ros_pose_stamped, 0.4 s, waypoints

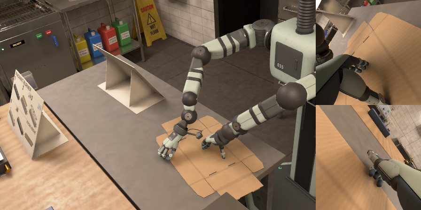R 648 -127 -9, 13 0 -99, 99 4 13, 0, tips 54 80 67, 19 57 82, 3 67 89, -11 55 83. L 485 -23 14, 2 -1 -100, -17 99 -2, 81, tips 13 9 104, 18 -88 105, 4 -87 105, -10 -88 102. Base. Camera 1104 930 1090, -31 -76 -58, -87 46 -14
right_pose: {position: {x: 0.6477, y: -0.1273, z: -0.0089}, orientation: {x: 0.691, y: 0.720, z: 0.046, w: 0.050}}
right_gripper: {position: 0.0000}
right_thumb: {thumb_x: 0.0541, thumb_y: 0.0805, thumb_z: 0.0669}
right_index: {index_x: 0.0193, index_y: 0.0571, index_z: 0.0820}
right_middle: {middle_x: 0.0032, middle_y: 0.0667, middle_z: 0.0889}
right_ring: {ring_x: -0.0105, ring_y: 0.0546, ring_z: 0.0826}
left_pose: {position: {x: 0.4854, y: -0.0232, z: 0.0135}, orientation: {x: -0.084, y: 0.996, z: -0.008, w: 0.011}}
left_gripper: {position: 0.0806}
left_thumb: {thumb_x: 0.0129, thumb_y: 0.0088, thumb_z: 0.1037}
left_index: {index_x: 0.0177, index_y: -0.0878, index_z: 0.1047}
left_middle: {middle_x: 0.0039, middle_y: -0.0868, middle_z: 0.1051}
left_ring: {ring_x: -0.0105, ring_y: -0.0879, ring_z: 0.1022}
base: {forward: 0.0000, left: 0.0000, turn_left: 0.000}

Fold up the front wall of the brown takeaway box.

right_pose: {position: {x: 0.6393, y: -0.1276, z: -0.0154}, orientation: {x: 0.692, y: 0.722, z: 0.000, w: 0.007}}
right_thumb: {thumb_x: 0.0543, thumb_y: 0.0804, thumb_z: 0.0668}
right_middle: {middle_x: 0.0046, middle_y: 0.0531, middle_z: 0.0865}
right_ring: {ring_x: -0.0104, ring_y: 0.0549, ring_z: 0.0821}
left_pose: {position: {x: 0.4825, y: -0.0186, z: -0.0044}, orientation: {x: -0.084, y: 0.996, z: 0.023, w: 0.000}}
left_thumb: {thumb_x: 0.0129, thumb_y: 0.0085, thumb_z: 0.1037}
left_index: {index_x: 0.0177, index_y: -0.0872, index_z: 0.1050}
left_middle: {middle_x: 0.0027, middle_y: -0.0889, middle_z: 0.1071}
base: {forward: 0.0000, left: -0.0001, turn_left: 0.000}
